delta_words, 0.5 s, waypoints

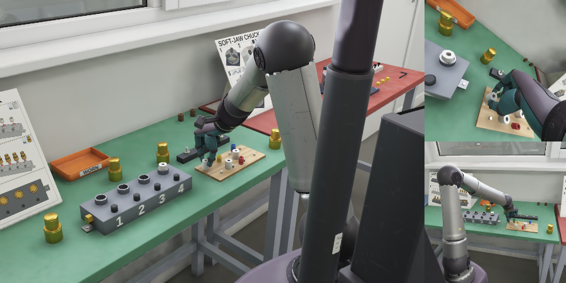R -4 604 1100, 0 100 0, -61 0 79, 7, tips 15 30 124, 15 61 125, 7 44 70, -10 40 62, -21 39 55. Base. Camera 644, 1 44 90, 100 -2 0

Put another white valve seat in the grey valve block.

R left 59 up 66 near 43 tipnear 5 tipright 4 close 7t501507498i501494498m500500495r500501497l499502497 B500500500
